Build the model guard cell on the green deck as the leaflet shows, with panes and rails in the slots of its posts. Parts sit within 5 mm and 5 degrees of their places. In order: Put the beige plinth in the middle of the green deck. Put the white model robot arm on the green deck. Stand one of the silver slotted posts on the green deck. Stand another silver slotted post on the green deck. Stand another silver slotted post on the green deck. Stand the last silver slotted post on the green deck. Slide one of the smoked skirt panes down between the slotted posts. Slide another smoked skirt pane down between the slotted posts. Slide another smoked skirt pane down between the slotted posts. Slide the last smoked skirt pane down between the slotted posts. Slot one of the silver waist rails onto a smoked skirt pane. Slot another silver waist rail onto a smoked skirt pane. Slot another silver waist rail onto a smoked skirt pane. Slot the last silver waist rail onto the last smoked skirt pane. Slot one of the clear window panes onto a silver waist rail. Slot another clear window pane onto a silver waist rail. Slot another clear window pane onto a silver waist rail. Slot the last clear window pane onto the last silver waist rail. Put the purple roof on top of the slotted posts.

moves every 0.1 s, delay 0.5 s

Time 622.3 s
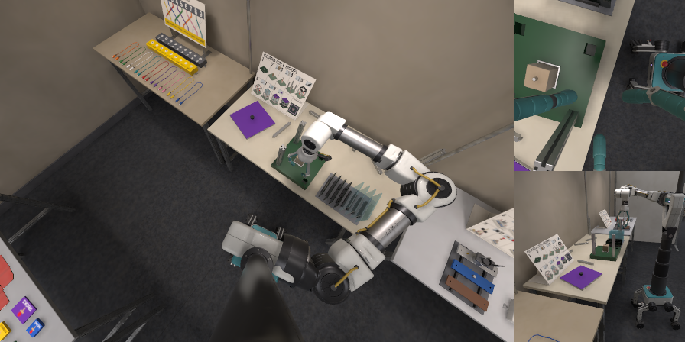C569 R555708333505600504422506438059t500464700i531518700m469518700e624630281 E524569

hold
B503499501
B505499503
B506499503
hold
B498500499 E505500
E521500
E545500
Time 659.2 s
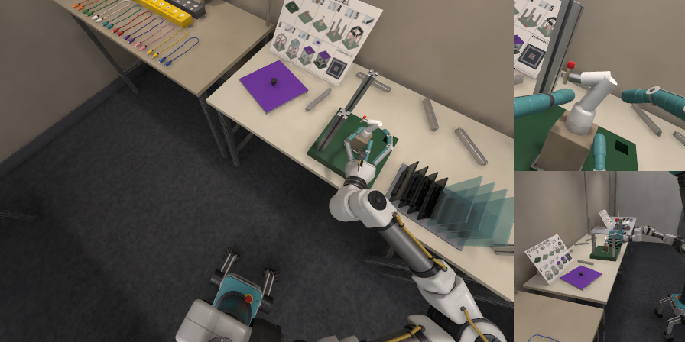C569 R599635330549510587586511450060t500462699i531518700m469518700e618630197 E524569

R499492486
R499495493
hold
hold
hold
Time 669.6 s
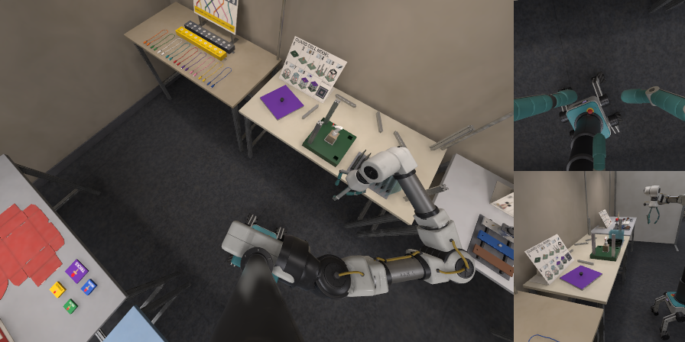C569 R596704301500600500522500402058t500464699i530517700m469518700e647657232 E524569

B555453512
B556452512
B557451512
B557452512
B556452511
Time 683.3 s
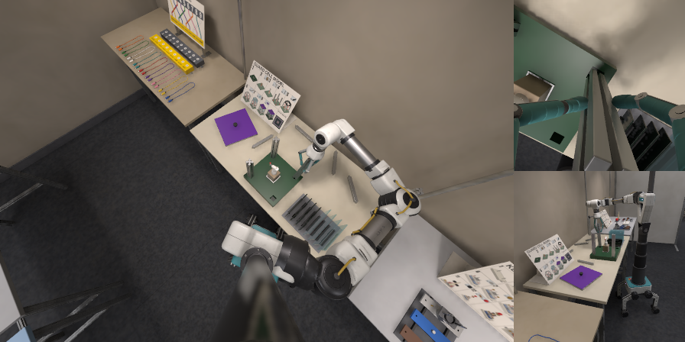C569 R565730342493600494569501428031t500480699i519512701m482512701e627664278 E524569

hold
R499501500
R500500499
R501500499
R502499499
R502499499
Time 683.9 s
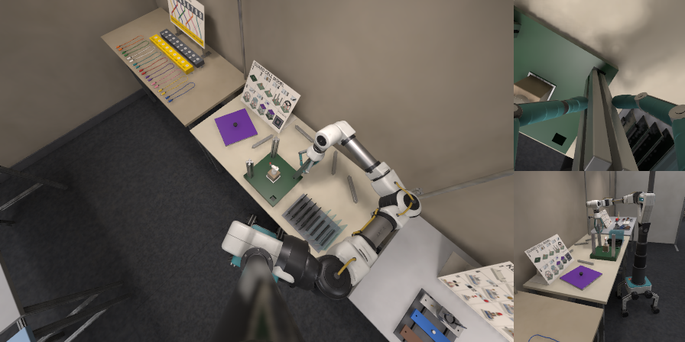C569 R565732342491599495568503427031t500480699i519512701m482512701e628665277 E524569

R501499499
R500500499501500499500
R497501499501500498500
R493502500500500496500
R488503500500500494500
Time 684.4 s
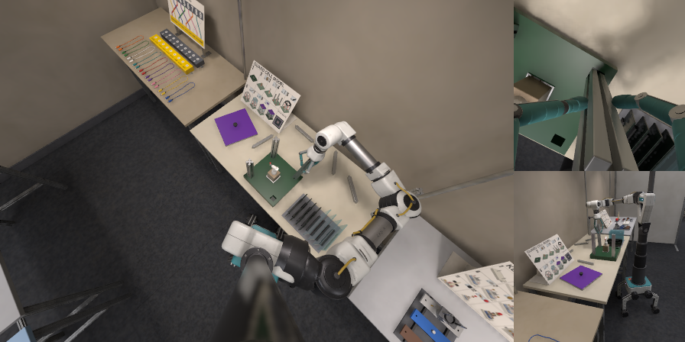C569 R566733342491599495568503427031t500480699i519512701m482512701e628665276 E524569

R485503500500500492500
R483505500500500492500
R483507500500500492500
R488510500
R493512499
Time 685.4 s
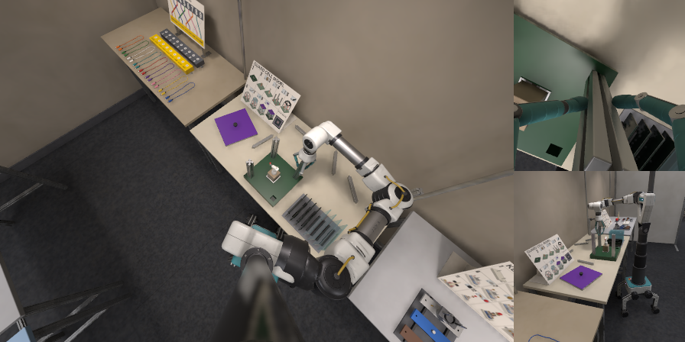C569 R562737342503600496568494427031t500480699i519512701m482512701e623666283 E524569

hold
hold
Rt500499500i497497499m503497499
R499498500t500499500i500500501m500500501
R499494500i501501500m499501500
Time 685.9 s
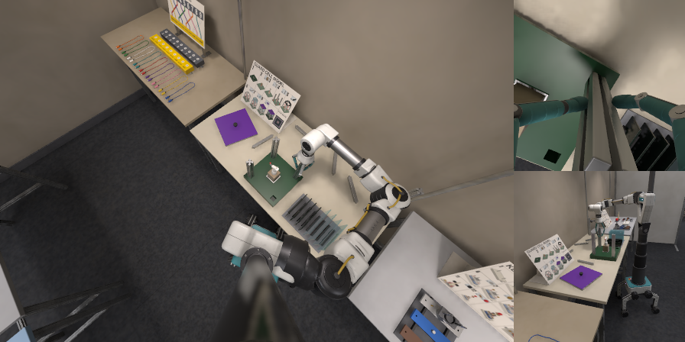C569 R561741342503600496568495427031t500480699i519512701m482512701e622667283 E524569

R499489500t500499500m499501500
R498481499i501501499m499501499
R498473499t500497500i502501500m498502500
R498462499t500492500i507504499m493504499
R498454499t500486501i510505499m489505499
R499450500t500490500i508504498m492503498
R498453499
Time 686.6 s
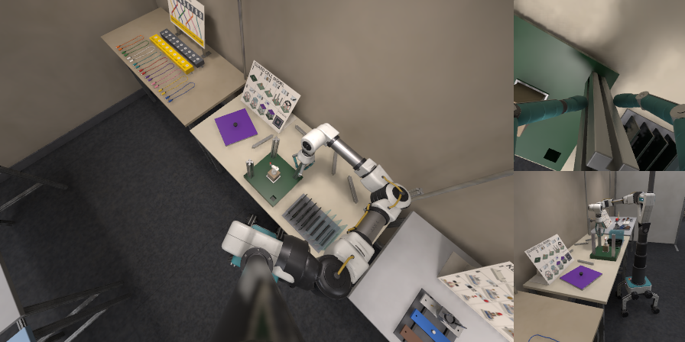C569 R561738342503600496568495427036t500477699i522513701m479513701e623666284 E524569

R498461500i501500499
R498471500t500500501
R499482500i499499500
R499490500
hold
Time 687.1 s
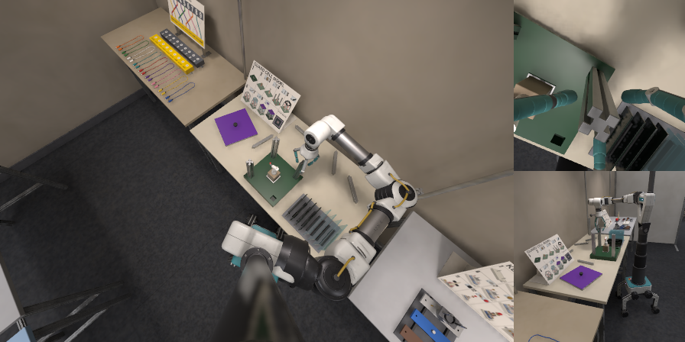C569 R561721342503600496568495427059t500464699i531518700m469518700e623659285 E524569

hold
hold
R502490498e504486496
R508482496500499499500e508477492
R523475492500496499500
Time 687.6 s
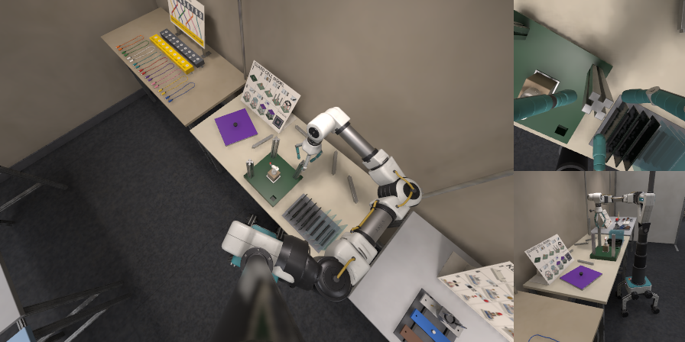C569 R561715342503600496568495427058t500464700i530518699m469518699e623655285 E524569

R537475488500494499500
R551480485500492498500
R560487483499490498500
R564492482499489498500
R566496481499489498500
R566499481500489497500e524497452
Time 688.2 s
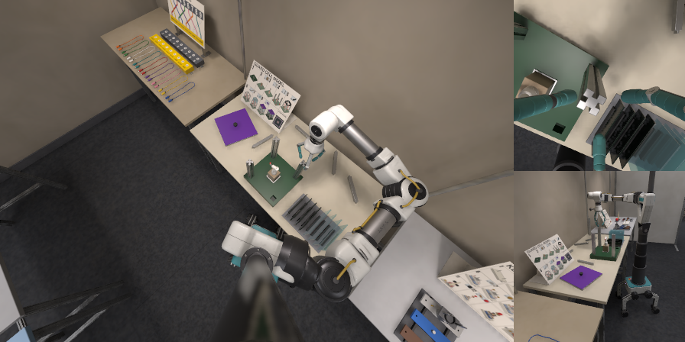C569 R566710341504600496569494428058t500464700i530518699m469518699e627648281 E524569

R566500481500489497500
R566500481499489497500
R566500481499489497500
R567501481499489497500
R566501480499489497500
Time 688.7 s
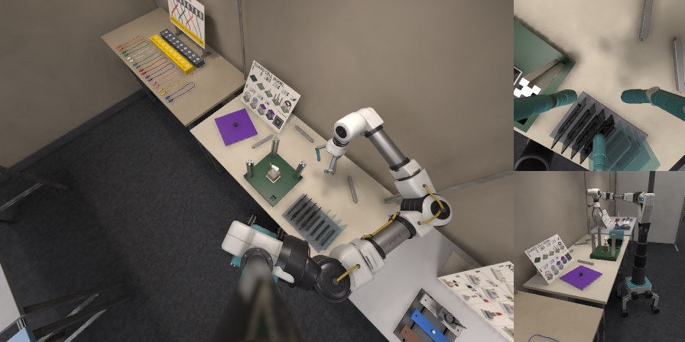C569 R590706335507600496578492438058t500464700i530518699m469518699e637647264 E524569

R566501480499490497500
R566500481499490497500
R566500481499489497500
R566500481499489498500
R566501481499489497500
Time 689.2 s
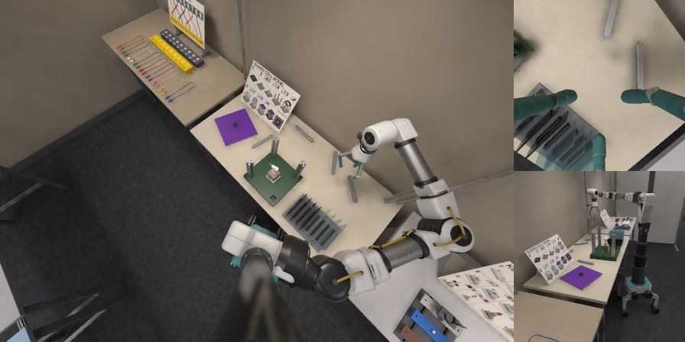C569 R620707327511599497587489452058t500464700i530518699m469518699e643647247 E524569

R567501481499489497500e503499474
R566501481499489497500e502499478
R566500481499489497500e501498479
R566501480499490497500
R567501480499490497500
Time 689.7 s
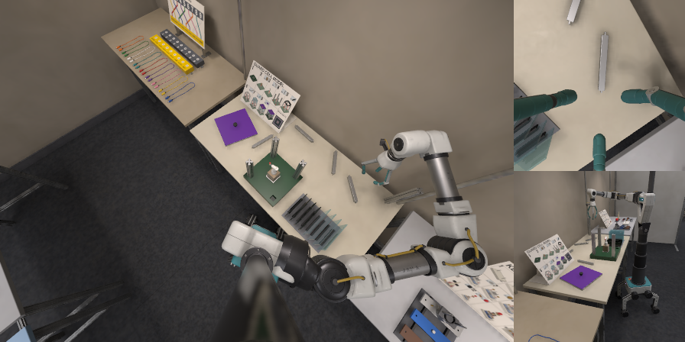C569 R647707320514599497593486466058t500464700i530518699m469518699e645647234 E524569

R566502480499490497500
R565504481499489497500
R560506482499490497500
R553508484499491497500
R539510488499493497500
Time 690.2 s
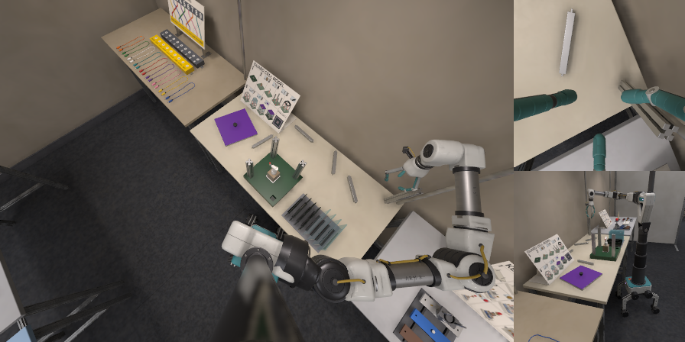C569 R674708313518598498596482480058t500464700i530518699m469518699e645647227 E524569

R526511492
R513508495
hold
R500501499
hold
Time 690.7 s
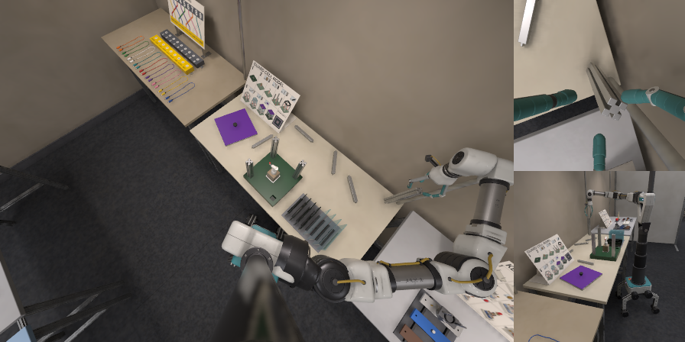C569 R696711307520598499598480492058t500464700i530518699m469518699e645648226 E524569

hold
hold
hold
R499506500
R500516501500501500500
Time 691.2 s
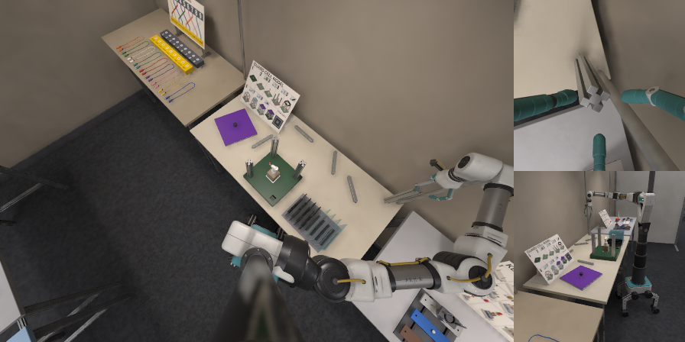C569 R702714306522598499597478495058t500464700i530518699m469518699e645649226 E524569

R501529501
R500539501
R499545500
R498547499
R498544499
R498539499
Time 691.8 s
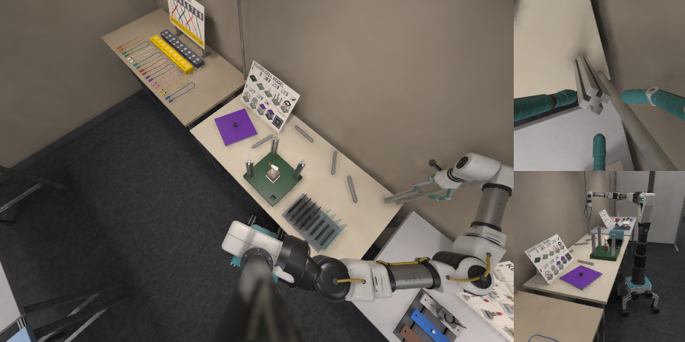C569 R702717306522598499597478494058t500464700i530518699m469518699e645650227 E524569

R498530499
R498522499
R498512499
hold
hold
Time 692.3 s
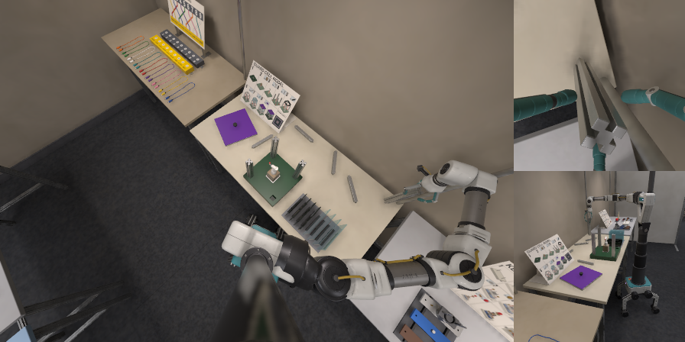C569 R703737306522598498597478494058t500464700i530518699m469518699e645656228 E524569

hold
hold
Rt500513500i490494501m510494501
hold
Rt500511499i489494500m510494500
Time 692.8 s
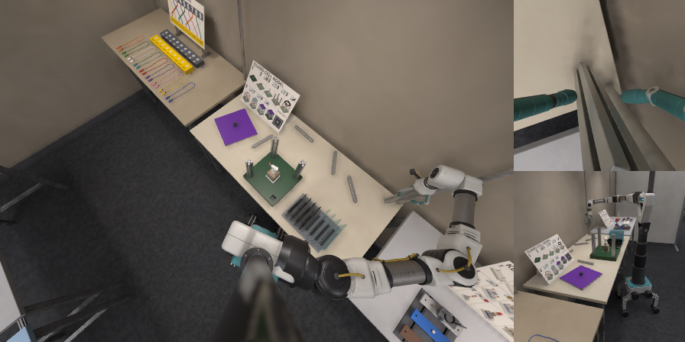C569 R702743306522598499597478494058t500464700i530518699m469518699e645658228 E524569

Rt500505499i490494499m510494499
Rt500502500i492495499
Rt500502500i488493498m512494499
Rt500503500i486493497m514494498
Rt500505499i483494496m516494497
Rt500507498i481495494m519494494
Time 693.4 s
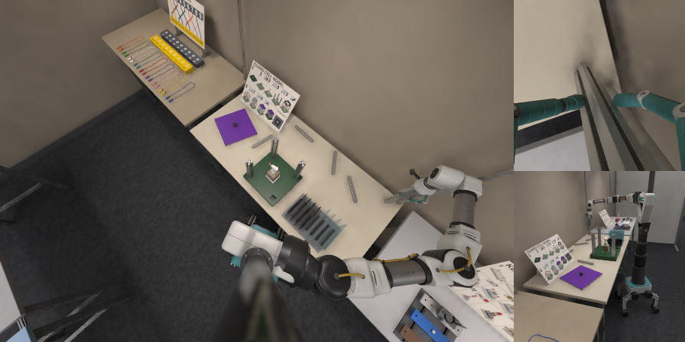C569 R702743306522598499597478494034t500477700i520512700m479512700e645658228 E524569

Rt500508497i480497494m520496494
Rt500509496i479498494m520497494
hold
hold
hold
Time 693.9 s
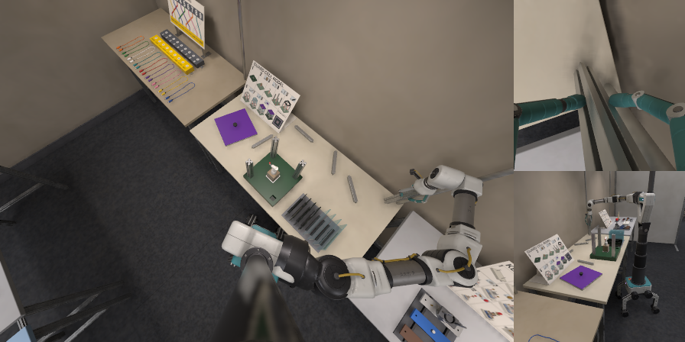C569 R703742306522598499597478494031t500476700i519509701m481509702e645658228 E524569

R498490500
R497480500
R492467500500501500500
R482459500500502500500
R463460500500504501500
R446467501500507501500
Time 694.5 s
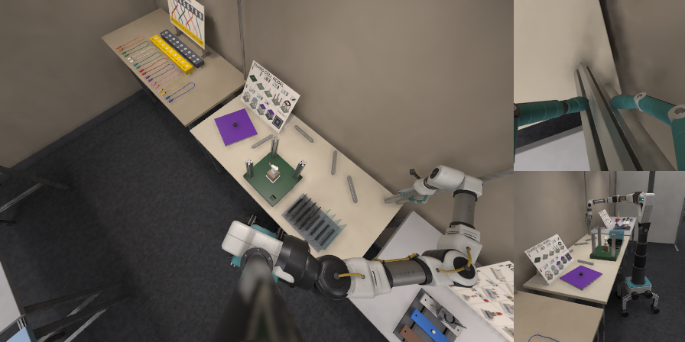C569 R702742306522598499597478494030t500480698i518512701m481511702e645658228 E524569

R433476500500508502500
R426482501500509502500
R424486501499509502500
R423488501499510503500
R423489501499510503500
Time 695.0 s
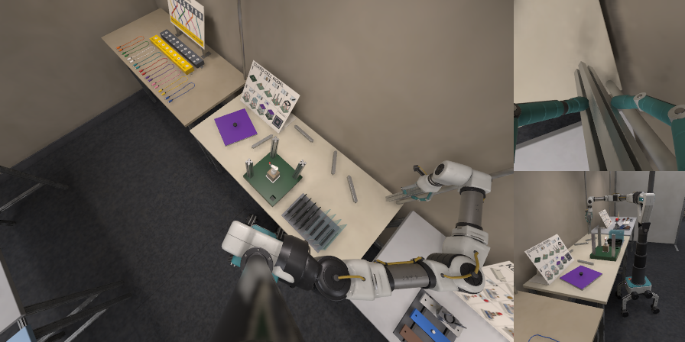C569 R694730306521598498597479490030t500480698i518512701m481511702e645654224 E524569

R423490501499509503500e501497504
R423490501499509502500
R423490501499509502500
R423489501499509502500
R423490501499509502500
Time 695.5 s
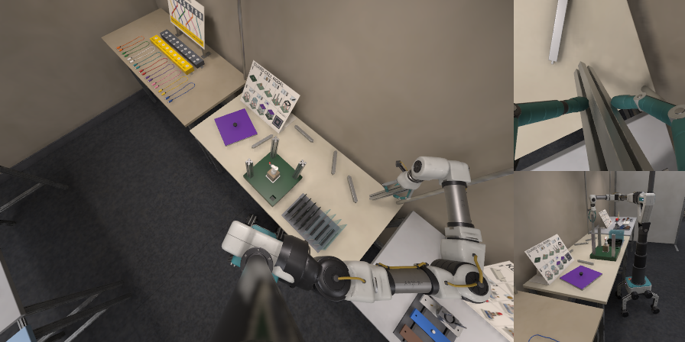C569 R662724307518598495595481477030t500480698i518512701m481511702e645653221 E524569

R423490501499509502500
R423490501499510502500
R424490501499510502500
R423490501499510502500e495500536
R423490501499509502500e493499540
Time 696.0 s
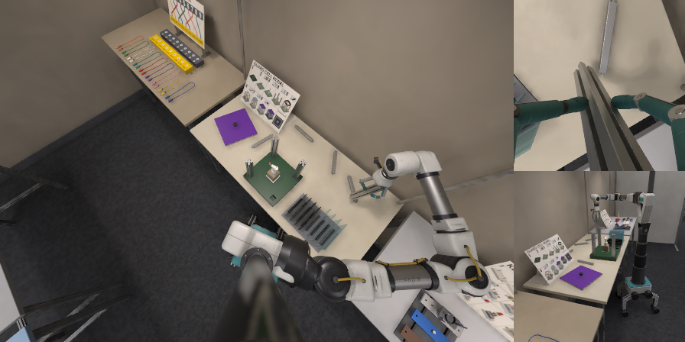C569 R631720307515599492592483465030t500480698i518512701m481511702e645651227 E524569

R423490501499509502500e491499543
R423490501499509502500e489501545
R424490501499509502500e485493549
R424489501499509502500e482488551
R423490500499510502500e478488552
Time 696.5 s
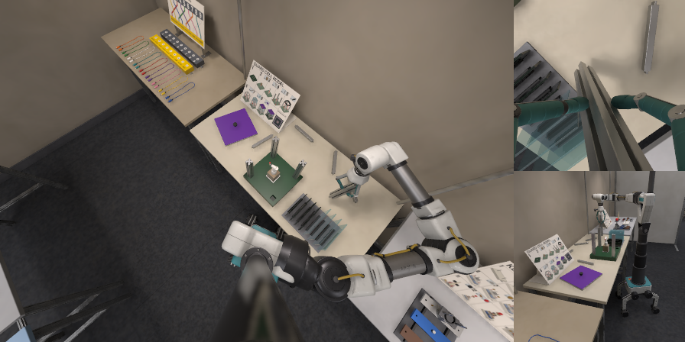C569 R604718308512599490588484455030t500480698i518512701m481511702e644653242 E524569

R423490500499510502500
R423491500499510502500
R424494501499509501500
R424498501499509501500e461500554
R425507501498509501500e458503552
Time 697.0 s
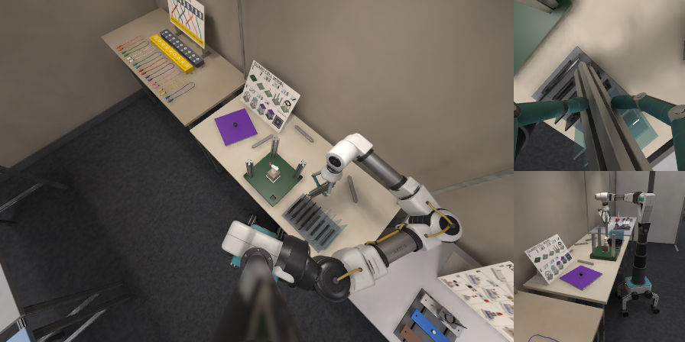C569 R572715308508599487581486443030t500480698i518512701m481511702e637650263 E524569

R429517500499509501500
R443531500499507501500
R459540499499505501500
R477540499
R489533499
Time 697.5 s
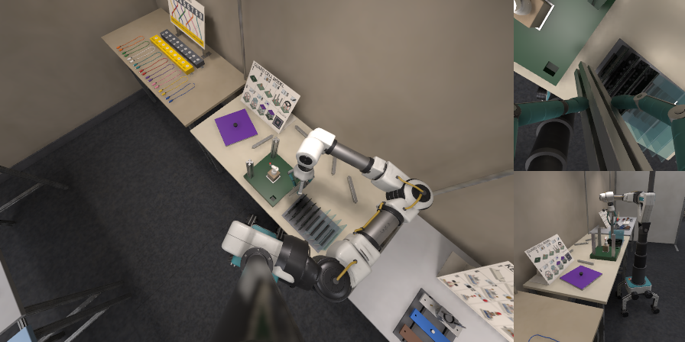C569 R545714308506599485574486434030t500480698i518512701m481511702e622649286 E524569

R495520499
R498510499501500501500
hold
hold
hold
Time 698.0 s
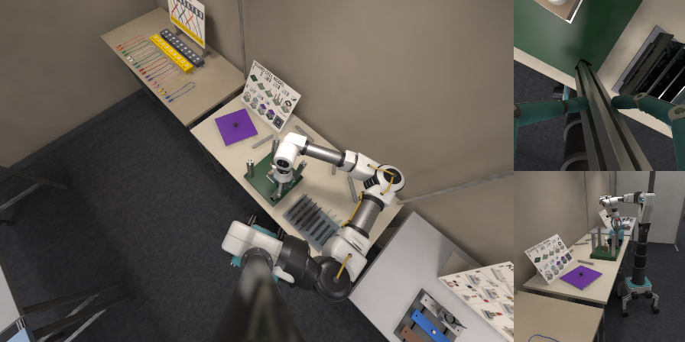C569 R530727308504598482570485430030t500480698i518512701m481511702e612656296 E524569

hold
R498501500499500500500
R498504501497500500500
R498505500
R499504500
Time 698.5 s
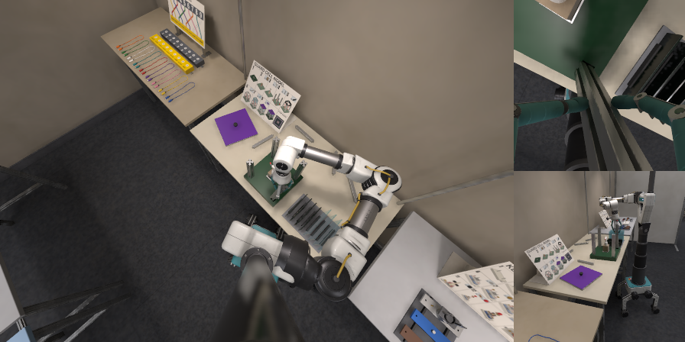C569 R529730308503599483570486430030t500480698i518512701m481511702e612658296 E524569

R499503499
R500502499
hold
R501500500
R501499500
R502500499
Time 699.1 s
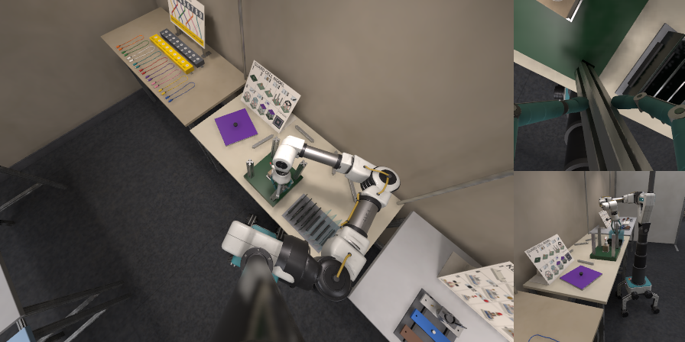C569 R529732308503598481570484430030t500480698i518512701m481511702e612660296 E524569

R501500499
R500501499
R497501500500500499500
R493502500500500497500
R489503500500500494500
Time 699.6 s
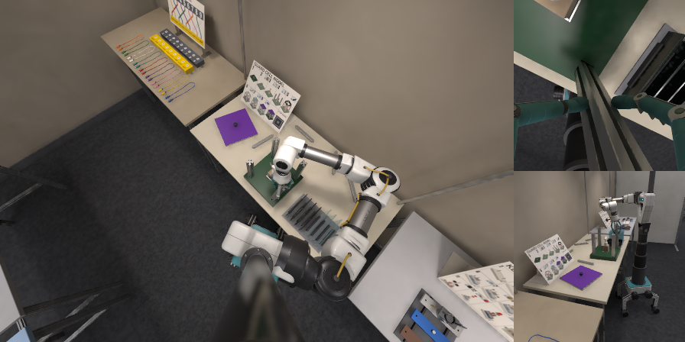C569 R530733308503598480570484430030t500480698i518512701m481511702e612660296 E524569

R485504500500500492500
R483506500500500491500
R483508500500500492500
R488510499
R493512499500500497500
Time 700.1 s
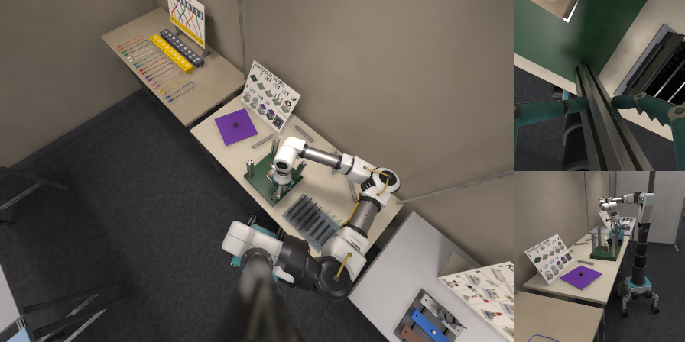C569 R529734308505598480569482430030t500480698i518512701m481511702e610660297 E524569

R497512499
R498512499
R498509500
R498506500
hold
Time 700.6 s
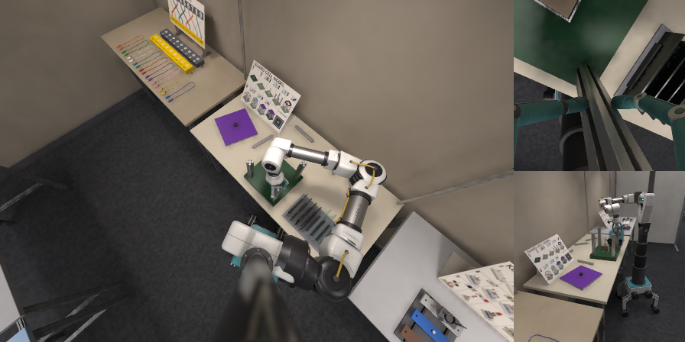C569 R526737308514597480567476430030t500480698i518512701m481511702e601661303 E524569

hold
hold
hold
hold
R499499499t500499501i497498499m503498499
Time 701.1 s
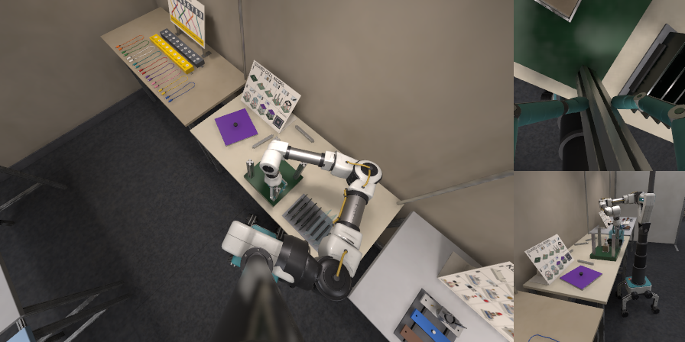C569 R525741308515597480567475430030t500480698i518512701m481511702e601663304 E524569

R499498499t500499500i500500501m500500501
R499494499i501500500m499500500
R499489499t500499500i501501500m499501500
R498481499t500498500i501501499m499501499
R498473499t500497500i502502499m498502499
R498462500t500491501i508505499m492505499
R499454500t500486501i511506499m490506499
R499451500i508504499m492504499e503460501
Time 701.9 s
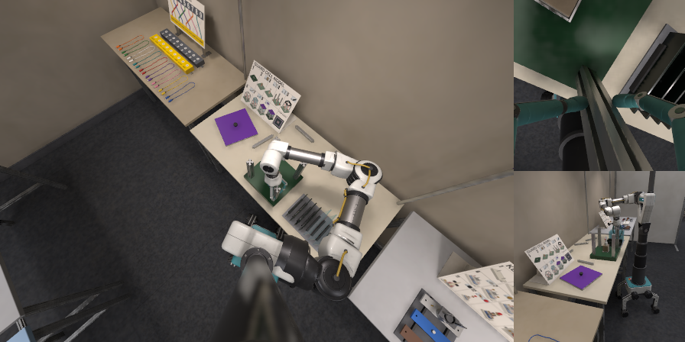C569 R526740308515597480567475430034t500479698i520512702m479512702e601662304 E524569

R499454499t500495501m497502499e503457499
R498461499t500501500m500500499e500462499
R498471499t500501500
R498482499
hold
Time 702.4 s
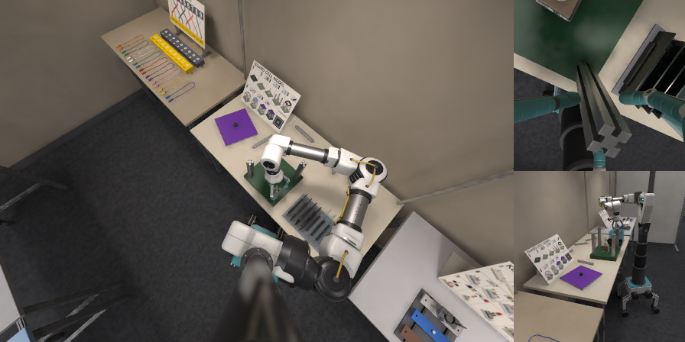C569 R525726308515597480567476430058t500464699i531518700m469518701e601654304 E524569

Ri500499500
hold
hold
R499489499t500502501i497498500m503498500
R500478499t500504501i495497500m505497500e503480496
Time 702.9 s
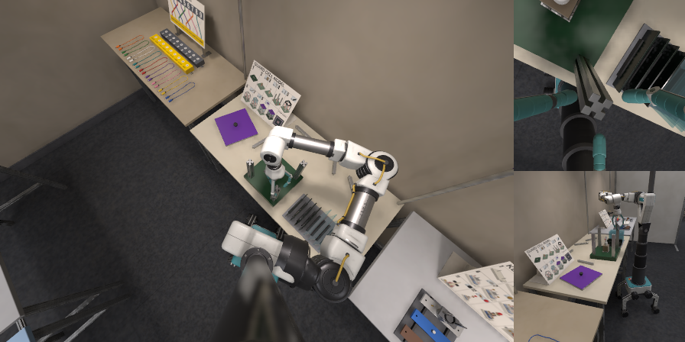C569 R525715308515597480567476430059t500464699i531518700m469518700e601643304 E524569

R504463498501500501500t500505500e509463489
R509454495502500501500t500505499i494497499m506497499
R523453490504500503500t500502500i499500500m501500500
R537459484506500505500
R550478480508501506500m498501500
R557498478509501507500i501500500
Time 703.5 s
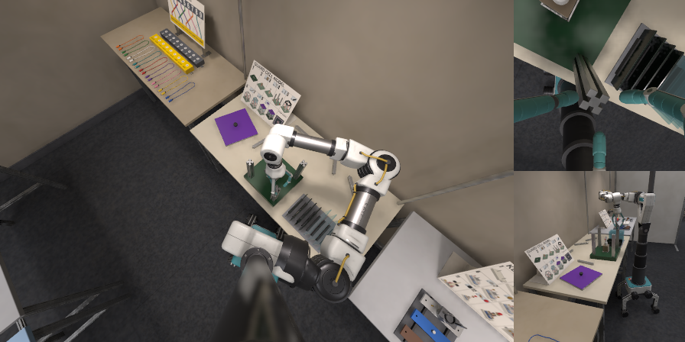C569 R526708308514597481567476430048t500469700i527515700m474515700e602639303 E524569

R557520478509501506500
R551535479508500506500
R541547483507500505500e546533437
R532555486505500503500
R522561491504500502500
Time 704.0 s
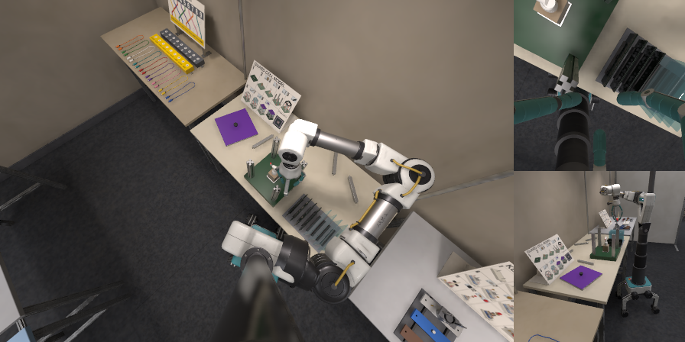C569 R543698302507599490568488428047t500470700i526515700m474515699e620631287 E524569

R513565493
R507567496e509543481
R502568498501501500500e506541487
R500568498
R499567499
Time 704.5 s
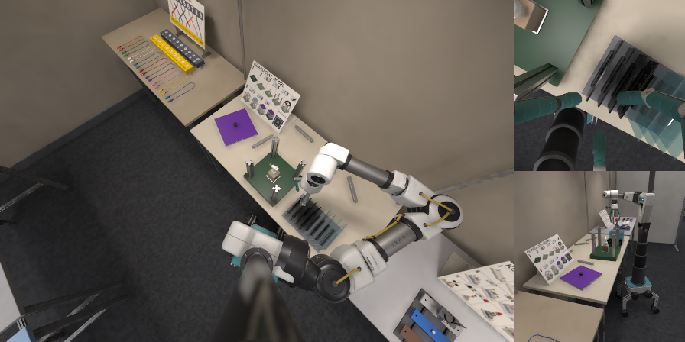C569 R557718298501600499568499427047t500470700i526515700m474515699e636644265 E524569

R498562499501500500500
R498556499
R499544499
R499532499
R499519499
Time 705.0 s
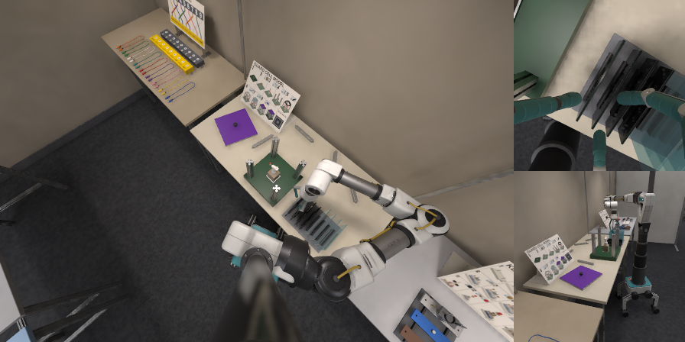C569 R558743297500600499568499427047t500470700i526515700m474515699e637660262 E524569

hold
hold
hold
hold
R498507499t500504499i497499499m502499500
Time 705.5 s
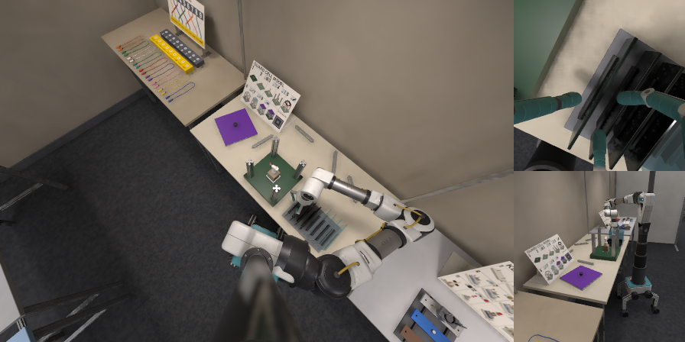C569 R558761297500600500568500427047t500470700i526515700m474515699e636669261 E524569

R498515499t500506499i495497499m504497500
R498522498t500506500i495498500
R499525499t500504500i496498500m504498500e498509498
R499523499t500504500i496498500m504498500
R499519499t500505500i496498500m504498500
R498512499t500505500i496498500m504498500
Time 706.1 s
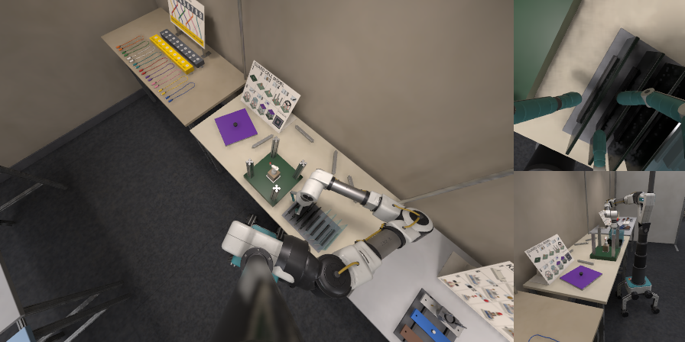C569 R558762297500600500568500427044t500472699i525514699m475515699e636671261 E524569

Rt500504500i496498500m504498500
Rt500505500i496498500m504498500
Rt500505500i496498500m504498500
R499499500t500505500i496498500m504498500
Rt500505500i496497500m504498500
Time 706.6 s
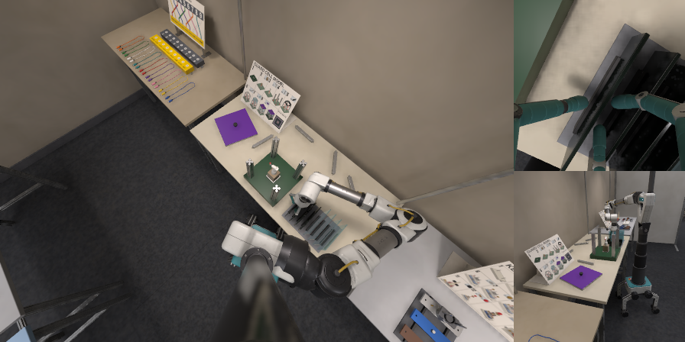C569 R558772297500600500568500427027t500481699i517510699m482511699e635675261 E524569

Rt500505500i496497500m503497500
Rt500505500i496498500m503497500
Rt500499500i496497500m504498500
Ri501500500m504498500
Rm504497500
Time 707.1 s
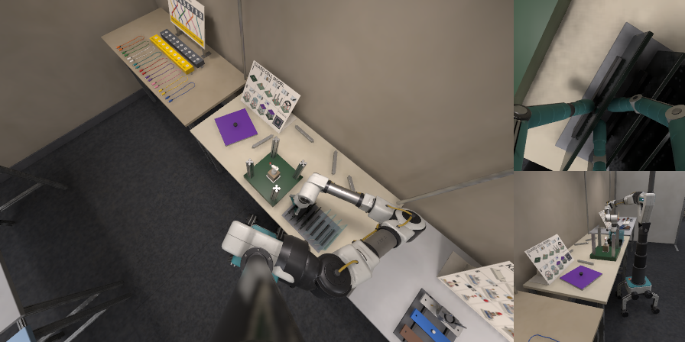C569 R558773297500600500568500427014t500488699i512507699m487508699e635675261 E524569

Rm504497500
Rm504497500
Rt500501500i499499500m501499500
Rt500507498i493496498m507496497
Rt500512495i486492494m513492493
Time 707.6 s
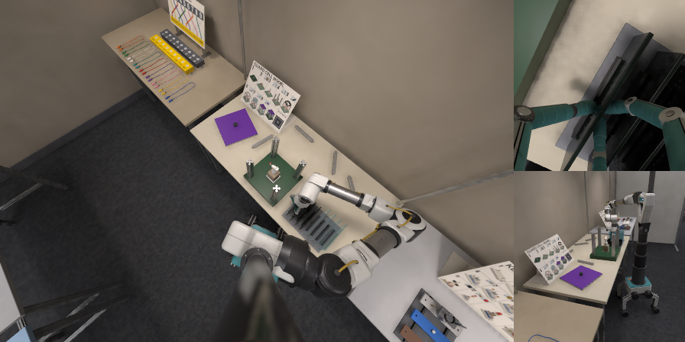C569 R558773297500600500568500427008t500489700i509505700m492505700e635675261 E524569

R498495500t500515494i483490492m517489491
R498488499i486491494m515489492
R498480500i487491494
R499476499
R499469500
